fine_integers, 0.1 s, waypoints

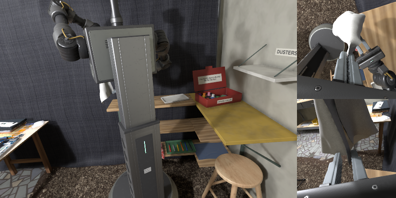R 432 18 161, 8 95 -30, 100 -8 0, 19. L 415 66 371, 0 0 -100, 58 -82 0, 2. Base. Camera -852 237 548, 86 -36 -36, -42 -90 -8
43163,1807,16055,-14973,-13884,-11001,1883,41535,6632,37105,-29918,-9483,36,244,0,0,0

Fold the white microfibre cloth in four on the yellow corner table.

43483,1816,16014,-15025,-13829,-11012,631,41510,6640,37148,-29907,-9530,26,163,-12,-34,-5
